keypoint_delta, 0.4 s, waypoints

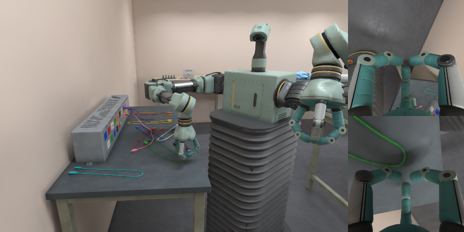R 40 452 845, 0 100 0, 68 0 -73, 17, tips 0 -17 132, 14 8 132, -14 8 133. L 324 218 466, -21 93 -31, -50 -38 -78, 12, tips 0 14 132, 12 -7 132, -12 -7 133. Base. Camera 487, 0 30 95, 100 2 0

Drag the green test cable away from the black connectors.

R499530519498501503504501496t500499500i501501500m499500500 L500500500497498497502501504t500500500i500500500m500500501 B500500500
